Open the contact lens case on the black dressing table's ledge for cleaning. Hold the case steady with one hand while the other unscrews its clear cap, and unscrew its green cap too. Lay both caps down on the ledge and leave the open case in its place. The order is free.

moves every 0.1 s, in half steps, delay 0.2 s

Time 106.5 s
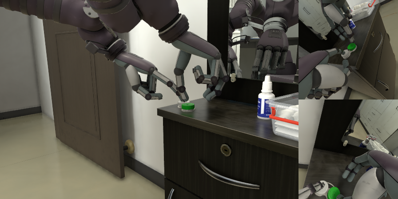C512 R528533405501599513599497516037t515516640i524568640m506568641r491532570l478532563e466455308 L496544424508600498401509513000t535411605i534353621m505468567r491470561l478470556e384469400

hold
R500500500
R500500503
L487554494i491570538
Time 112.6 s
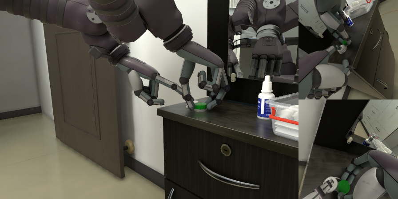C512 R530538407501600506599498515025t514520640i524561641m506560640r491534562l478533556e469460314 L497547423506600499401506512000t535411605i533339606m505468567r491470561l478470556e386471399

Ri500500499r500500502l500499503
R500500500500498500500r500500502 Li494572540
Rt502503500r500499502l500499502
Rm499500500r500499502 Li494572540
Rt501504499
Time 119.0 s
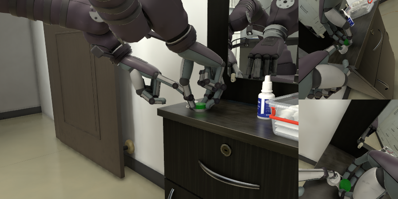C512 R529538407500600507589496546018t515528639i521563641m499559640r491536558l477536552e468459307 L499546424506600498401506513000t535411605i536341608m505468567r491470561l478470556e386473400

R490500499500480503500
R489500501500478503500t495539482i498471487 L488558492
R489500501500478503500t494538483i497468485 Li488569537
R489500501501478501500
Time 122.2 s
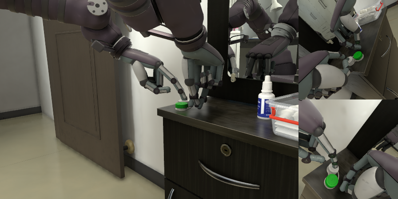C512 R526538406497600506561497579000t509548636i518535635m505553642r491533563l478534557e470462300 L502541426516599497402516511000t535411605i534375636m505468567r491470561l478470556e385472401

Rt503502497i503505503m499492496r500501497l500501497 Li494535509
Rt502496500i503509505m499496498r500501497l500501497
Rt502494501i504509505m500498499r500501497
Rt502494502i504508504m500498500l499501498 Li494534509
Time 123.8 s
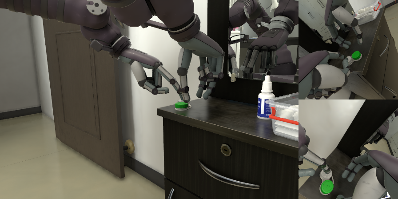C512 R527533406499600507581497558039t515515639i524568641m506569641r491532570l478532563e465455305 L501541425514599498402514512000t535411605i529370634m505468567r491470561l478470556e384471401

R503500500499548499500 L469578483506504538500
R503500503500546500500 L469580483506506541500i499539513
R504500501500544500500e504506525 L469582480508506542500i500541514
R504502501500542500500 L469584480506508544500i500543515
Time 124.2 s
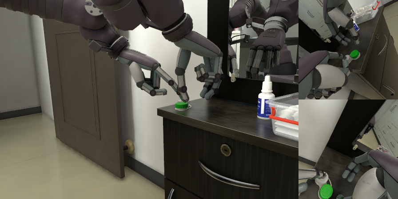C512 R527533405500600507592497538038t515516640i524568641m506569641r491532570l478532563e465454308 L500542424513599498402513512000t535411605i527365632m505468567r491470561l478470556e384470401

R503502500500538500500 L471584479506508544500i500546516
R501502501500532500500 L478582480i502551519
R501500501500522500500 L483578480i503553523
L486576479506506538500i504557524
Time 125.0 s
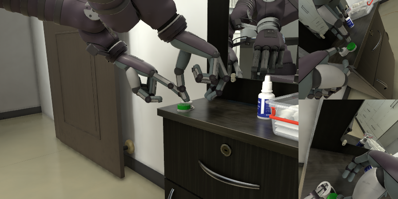C512 R528533405502600507600497508038t515516640i524568641m506569641r491532570l478532563e465455314 L496545423506600498401507513000t535411605i535343612m505468567r491470561l478470556e384469400

Li492567537
L484554491i490568536
R496498499 Li490566536
R487498496500502500500 Li488566536
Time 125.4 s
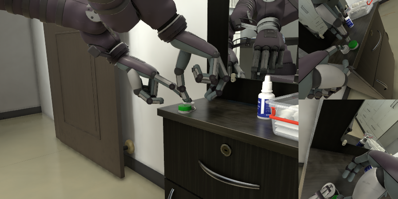C512 R528533406502600507600497509038t515516640i524568641m506569641r491532570l478532563e465455314 L497546423507600498401507513000t535411605i543343610m505468567r491470561l478470556e385471400

R477498495500504500500 Li486566536
R469498493500506500500 Li487566536
R467500495500508500500 Li485565536
R471504496500508500500 Li487566536
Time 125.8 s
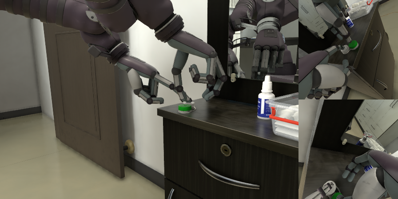C512 R526533405502600507600497507038t515516640i524568641m506569641r491532570l478532563e465454314 L497546423507600498401507513000t535411605i542343610m505468567r491470561l478470556e385471400

R477510498500508500500 Li487566536
R486516498 Li487566536
R490522499500504500500 Li486566536
R496526499
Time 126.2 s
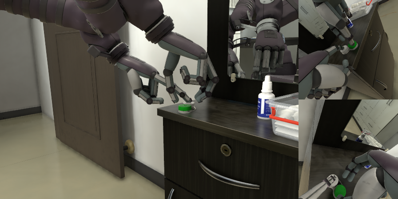C512 R521534404503600507600497503038t515516640i524568641m506569641r491532570l478532563e463452314 L497546422507600498401507514000t535411605i540343610m505468567r491470561l478470556e385471400

R497524500 Li486565536
R499518499 Li485565536
hold
Li485567536
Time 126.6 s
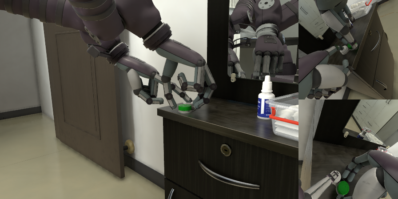C512 R521537404503600507600497502038t515516640i524568641m506569641r491532570l478532563e464453314 L497546422507600498401507514000t535411605i538342610m505468567r491470561l478470556e385471400

Rt500505500i500495500m501495500 Li486566536
R500500500
Rt500505500i500495500m500495500
Rt500501500i499499500m500499500
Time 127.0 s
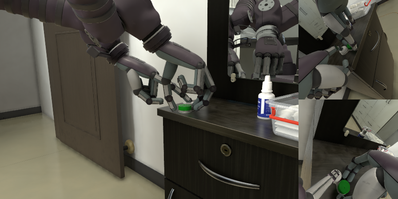C512 R521538404503600507600497502031t515519640i524564641m507565641r491532570l478532563e464453314 L497546422507600498401507515000t535411605i535342610m505468567r491470561l478470556e385470400

Rt500505499i499497499m500497499r500501499l500500499 Li487567536
Rt501510498i499495499m500496498r500500497l500500497 Li488566536
Rt501514497i499493498m500494498r500500496
Rt501511497r500500496l500501497
Rt500511497i499492497m500494498r500501496l500501497
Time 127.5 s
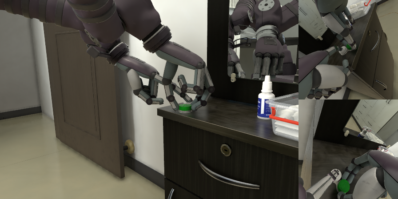C512 R521538404503600507600497502025t515523639i524563640m507562640r491532569l478532561e464453314 L497546422507600499401507515000t535411605i534342610m505468567r491470561l478470556e385471400

Rt500509498i499492498r500501496l500501497 Li489568536
Rt500510498i499491498l500501497 Li490566536
Rt500511498r500501497l500501497 Li490568536
R500500500r500501497l500501497 Li490567536
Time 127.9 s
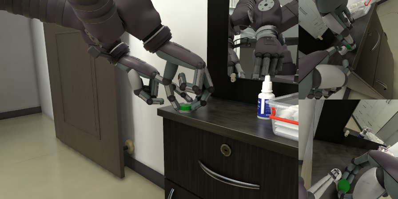C512 R521538404503600507600497502023t516524639i524562641m507561640r491533563l478533557e464453314 L497546422507600499401507515000t535411605i534341609m505468567r491470561l478470556e385471400

R504500498499498501500t500510498i498493497r500501497l500501497e506506497 Li490568536
R508500497499496501500t500508499i498494498m499496499r500501497e505506494 L481556497
R513500495500494500500t500507499i499495498m499497499r500502498l499501498e507506493 L483556495i491566536
R517498494499494499500 Li491567536
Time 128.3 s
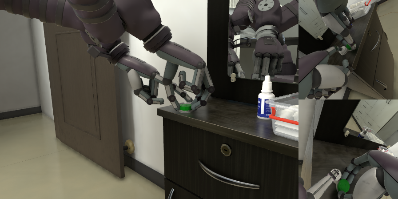C512 R521538404503600507600497502023t515523639i524562641m507561640r491534559l478534553e465454314 L497546422507600499401507515000t535411605i534341610m505468567r491470561l478470556e385471400

R520498493499492499500t500507499m500498500 L483554495
R521498495500492500500i499496499 L483554495
R522500496500492500500t501507499m500499500l500500501 L486554495i490568537
R524500497500492500500t501506499r500500501 Li491568537
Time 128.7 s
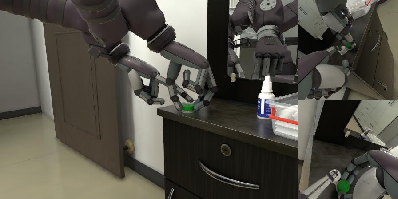C512 R523538404502600506600497506024t515522640i524561640m506560640r491536558l477535552e465454313 L498546422507600499401507515000t535411605i534341608m505468567r491470561l478470556e385471399

R523500502500492500500t501504499i499498499r500499502l501499502 L484554494i491569537
R523498502501492499500m500501500r500499503l501499502
R521498503501492499500r500498504l501499503 L483552492i492568538
R520498505501492499500t502508499i500498500m500499500 L483552492i493569539
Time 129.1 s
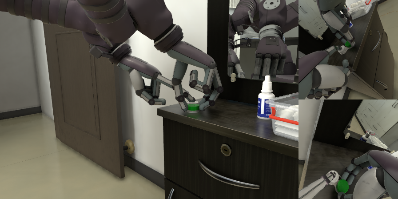C512 R526538404502600506599498511024t514521640i524561640m506559640r491536559l477535553e466455312 L498546422506600499401506514000t535411605i533340607m505468567r491470561l478470556e386472399

R519500506500492500500t502512498i500496499m500497499r500500501l500500501 L483552492i494570539
R519500506500492500500t502515497i499494498m500496498r500501498l499501499 L483552492i495569539
R517498508500492500500t503511498r500501497l499501498 Li495570539
R515498508500492500500t503508499i499494499m500499500r500501497l500501497 L483552490i495569539
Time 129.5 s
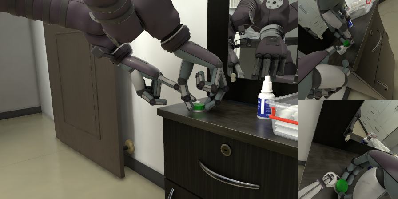C512 R530538404502600506599497515023t514522640i524562641m506559640r491534562l478534556e467457312 L499547422506600499401506514000t535411605i532339607m505468567r491470561l478470556e387473399

R515498508501494499500t504506499i499495499m500501501 Li496569539
R510498507t505505499i499496499m500502501l500499500
R506498505501498499500t505505499i499498499r500499502l500499502 Li496571539
Rr500499503l500499503 L480552490i497569539
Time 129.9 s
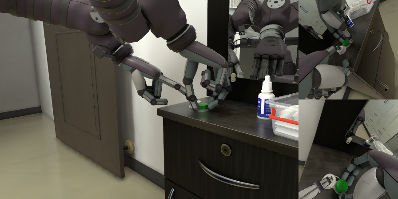C512 R532538405501600506598497520022t512522640i524560640m506557639r491536559l477535552e468458313 L500546422506600499401506513000t535411605i532339607m505468567r491470561l478470556e387473398

Rt504505500i500499500m500501501r500498504l500499503 Li497570539
Rr500499504l500499503 Li497571539
R499498504500500500500l500499503 Li497569539
Rt504505499i500499500r500500503 Li496570539
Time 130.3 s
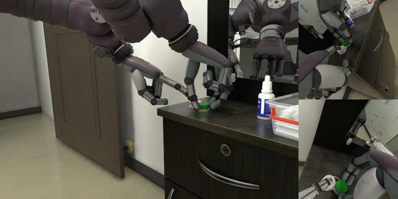C512 R533538405502600507598497520024t512521640i523560640m506559640r491534562l477534555e468458313 L500546423506600499401506512000t535411605i533339607m505468567r491470561l478470556e387474398

Rr500499502l500499502
Rt504504499r500499502 Li496569539
R499498504500504500500 Li496570539
R499498507501510499500r500500501l500500501 Li496571539
R498498509501516499500 Li496569539
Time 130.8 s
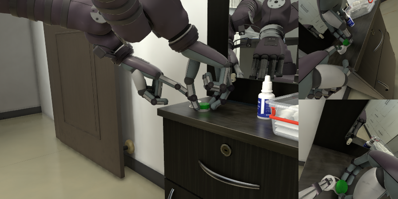C512 R533538405502600506598497520025t512520640i524560641m506559640r491533566l477532559e468458313 L500547423506600499401506512000t535411605i535339607m505468567r491470561l478470556e387474398

R498498511501522499500t504506500 Li496570539
R498498511500524500500t503507499 Li496571539
R499498510500522500500t503508499i500499499r500500498l500500499 Li496569539
R499496510500516500500t504507499l500501498 Li496570539
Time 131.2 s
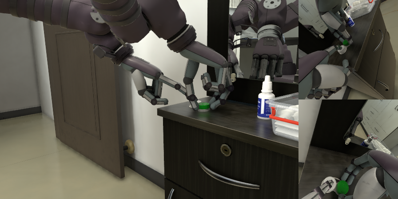C512 R533538406502600506599497510025t511519640i524559641m506559640r491533567l477532560e468459316 L500546423506600499401506512000t535411605i535339607m505468567r491470561l478470556e387474398

hold
Li495571539
Rt506510499i500498500m500498499r500500501 Li496569539
Rt507520496i499494498m500494497r500501499 Li496570539
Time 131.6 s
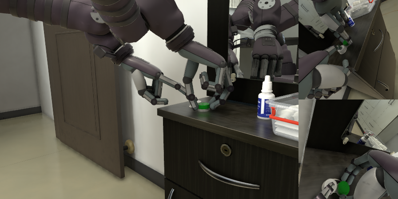C512 R533538407502600506600497504025t509519640i524558640m506559640r491533565l477533558e468459318 L500546423506600499401506512000t535411605i535339607m505468567r491470561l478470556e387474398

Rt508529492i498489496m500489495r500501497l500500498 Li495571539
Rt508533491i498488496m500489495l500501497
Rt508530491i497486495m500488495r500501497 L480552487i493569539
Rr500501497l500501497 Li492569539
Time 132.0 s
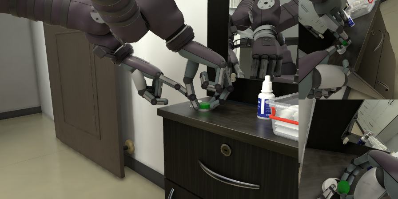C512 R533538407502600506600497503020t509523639i524558640m506557639r491534563l477533556e469460318 L500547423506600498401506512000t535411605i538340607m505468567r491470561l478470556e387474398

Rr500501497 Li492570539
Rr500501497l500501497 Li492569539
Li492569539
Li492570539
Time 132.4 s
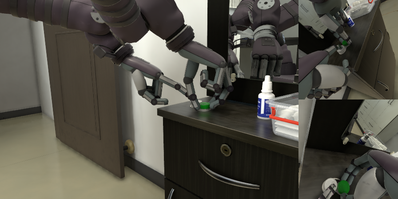C512 R533538407503600506600497503020t508523639i523558640m507557639r491535560l477534554e469460318 L500547423506600498401506512000t535411605i538340607m505468567r491470561l478470556e387474398

Li492569539
Li492569539
Li491570539
Li492569539
Li492569539
R497496503501496499500 Li492570539
R497496503501492499500 Li492569539
R496496504500488500500
R497496506501484501500e504504487 Li492570539
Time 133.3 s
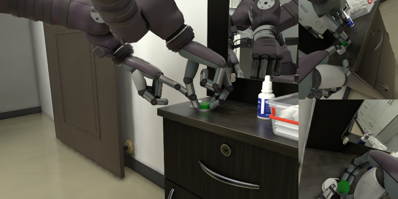C512 R533538407503600506600497504020t508523639i523558640m507557639r491535558l477535552e468459317 L500547422506600498401506513000t535411605i536339607m505468567r491470561l478470556e387474398

R496496504501484501500 L481552488i492569539
R495496506501484501500
R495496506500484500500t508529491i498485494m499489495r500501499 Li492570539
R493496507500484500500 Li493569539
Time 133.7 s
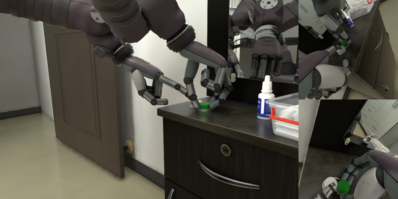C512 R533538407502600506599497512020t510523639i523559640m507557639r491535558l477535552e469460315 L500547422506600499401506513000t535411605i535339607m505468567r491470561l478470556e387474398

R493496507501486499500 Li493569539
Li493570539
Li493569539
hold
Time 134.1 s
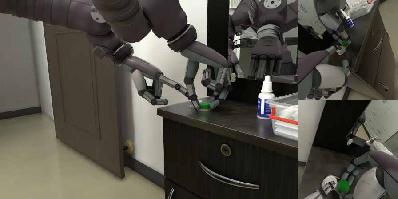C512 R533538407502600506598497519020t512523639i524559641m506557639r491536557l477535552e469459314 L500547422506600498401506513000t535411605i535339607m505468567r491470561l478470556e387474399

R495496509501498501500t505529491i497483493 L483552490i493570539
Li493569539
hold
R493496507 Li492570539
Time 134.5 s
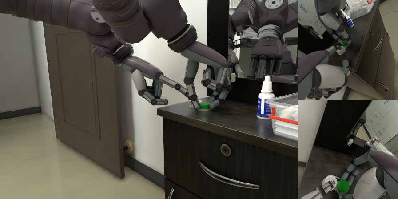C512 R533538407502600506598497520020t511523639i524559641m506557639r491536557l477535552e469459314 L500547422506600498401506513000t535411605i536339607m505468567r491470561l478470556e387474399

Li492569539
hold
Rt506528492 Li492570539
Li492569539
L484552488
R493496507 Li492570539
R493496507500498503500 Li492569539
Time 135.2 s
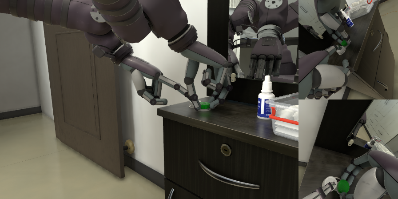C512 R533538407502600506598497520020t510524639i524559640m506557640r491536557l477535552e469459314 L499547422506600498401506513000t535411605i536339607m505468567r491470561l478470556e387474399

L485552487
Li492570539
R493496507500498500500 Li493569539
Li493569539
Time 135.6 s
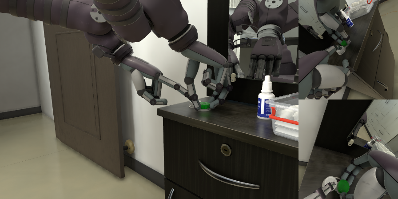C512 R533538407501600506598498520020t510524639i524559640m506557640r491536557l477535552e469459314 L499547422506600498401506513000t535411605i535339607m505468567r491470561l478470556e387473399

Li493570539
Li493569539
hold
Li493570539
R493496507501498501500 Li494569539
R492496509
Rt505528492 Li494570539
Li494569539
hold
Li494570539
Li494569539
hold
Li494570539
R492496509501496501500 Li494569539
R492494509500490503500 L487552488
R491494510500484503500 Li493570539
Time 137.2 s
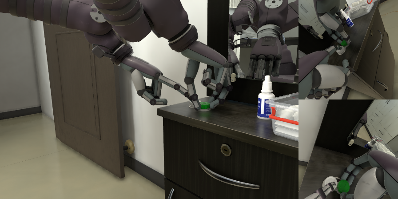C512 R533538407501600506598498520020t509524639i524559640m506558640r491536557l477535552e469459314 L499547422506600498401506513000t535411605i535339607m505468567r491470561l478470556e387473399

R491494510500480503500 L488552486i493569539
R491494510501480501500t505527492i496482492m500489495
Li493570539
L488554486i493569539
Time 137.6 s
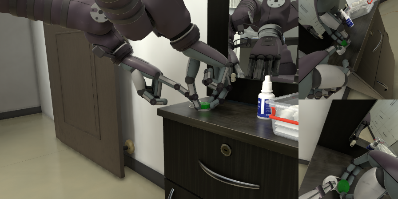C512 R533538407499600506596499528020t511524639i524560641m506558640r491536557l477535552e469459313 L499546422506600498401506513000t535411605i536340607m505468567r491470561l478470556e387474399

hold
hold
hold
R491496510t502525493i498483493m500490496 L485554487
R492496509501496499500t501511497i499492497m500496498 L482554487
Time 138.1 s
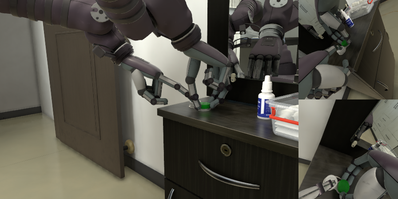C512 R533538407499600506595499530021t511524640i523560641m506558640r491536557l477535552e469459312 L500546422506600498401506513000t535411605i536340607m505468567r491470561l478470556e387474399

R495498509503496497500t500499500i500501500m500501500
R496498507501498496500t500497500i500503500m500502500 L481552488
Rt500496500i500504500m500504500
R496498504501500499500t502496500i500505500m500505500r500498504l500498503
R499498501501508499500t504497500i500502500m501505500r500496507l500498505 Li492570539
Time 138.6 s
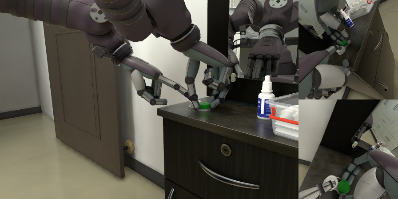C512 R533538408500600506595498531026t510520640i523562641m506560640r491536557l477535552e469459312 L499547422506600498401506513000t535411605i536339606m505468567r491470561l478470556e387473399

R499498499500518500500t504499500r500497509l500499507 Li492569539
R500498500500530500500t502501500m500501500r500499507l500499506 Li492570539
R500498500500540500500r500499505l500499505
R500498500500538500500t501501500m500499500r500499503e504508525 Li492569539
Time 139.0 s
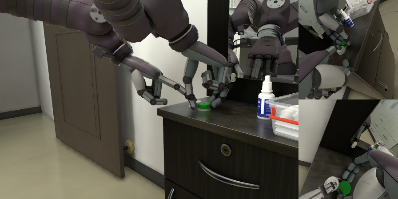C512 R532538408501600507597497524033t514518640i523565641m506566640r491533566l477533559e468459314 L499547422506600498401506513000t535411605i536340607m505468567r491470561l478470556e387473399

R499500499500532500500r500499502l500499502
R499500499500520500500 Li492570539
Li492569539
hold
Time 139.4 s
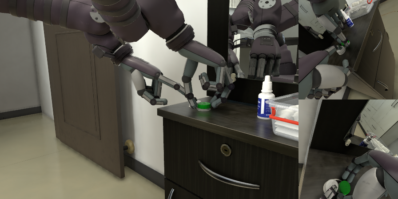C512 R532538408502600507600497507032t515518640i523565641m506565640r491532569l477532562e469460317 L499547422506600498401506513000t535411605i536339607m505468567r491470561l478470556e387473399

Li492570539
R499498501 Li492569539
hold
Rt500505500i500495500m500496500 Li492570539
Li492569539
Rt500505500i500495500m500495500
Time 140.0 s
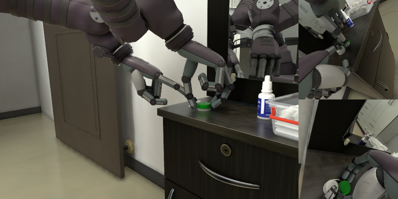C512 R532538408503600506600497504032t515519640i523565641m506565640r491532570l477532562e469460318 L499547422506600498401506513000t535411605i535339607m505468567r491470561l478470556e387473399

Rt500499500i500495500m500501500 Li492570539
Rt500501500i501500500m500499500 Li492569539
Rt501515496i499494497m500493497r500501499l500500499
Rt502527492i498489495m499488495r500500496l500501497 Li492570539
Rt502524493i498490496 Li492569539
R501498499t502526493i498488496m499488495r500500496l500501497
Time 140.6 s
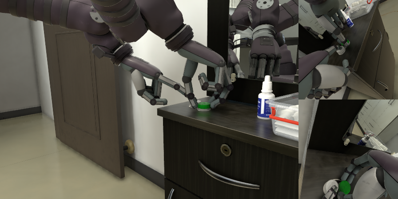C512 R532538408502600506600497504023t515522639i524559640m507561640r491532569l477532562e469460318 L499547422506600498401506513000t535411605i535339607m505468567r491470561l478470556e387473399

R501498499r500501496l500501497 Li492570539
Rl500501497 Li492569539
Rt503527491i498488495m500487494r500501497l500501497
Rt503531489i497486494m500486493r500501497l500501497 Li492570539
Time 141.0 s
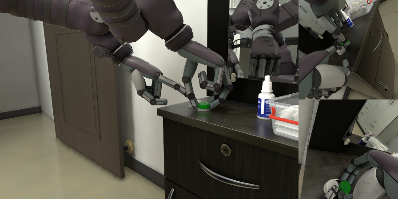C512 R532538408502600506600497504022t515523639i524559640m506561640r491533563l477533558e469460318 L499547422506600499401506513000t535411605i535339607m505468567r491470561l478470556e387473399

Rt504534488i497484494m500484493r500501497l500501497 Li492569539
Rt504536487i497483493m500483492r500501497l500501497
Rr500501498 Li492570539
Rr500502498l500501499 Li492569539
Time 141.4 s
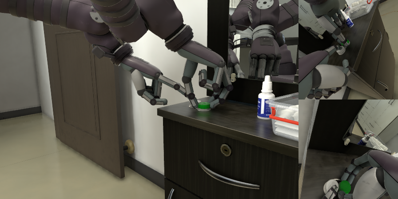C512 R532538408502600506600497504021t515523639i524558640m506560640r491534559l477535553e469460318 L499547422506600499401506513000t535411605i535339607m505468567r491470561l478470556e387473399

hold
Li492570539
Li492569539
hold
Li492570539
Li493569539
R500498500500496500500
R500498500500492500500 Li492570539
R499498499500486500500 L483552490i492569539
R499498499500484500500
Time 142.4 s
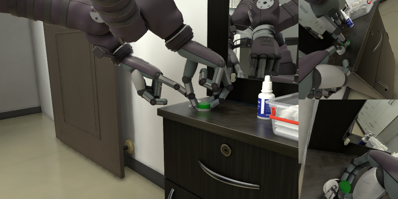C512 R532538408502600506600497504021t515523639i524558640m507560640r491536557l477536552e469460318 L499547422506600499401506513000t535411605i535339607m505468567r491470561l478470556e387473399

R499498499500484500500 L481552491i492570539
R499498499500484500500 Li492569539
R497498500500484500500
R497498500500486500500t501536486m499485493 Li492570539
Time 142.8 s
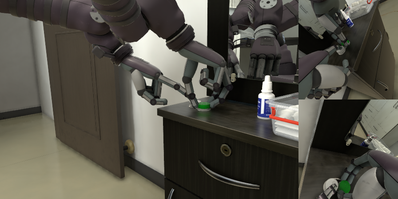C512 R532538408502600506599497513021t517524639i524559640m506560640r491536557l477536552e469459316 L499547423506600498401506513000t535411605i536339607m505468567r491470561l478470556e387473399

R497498500500488500500 Li492569539
Rt499535487
Li492570539
Li491569539
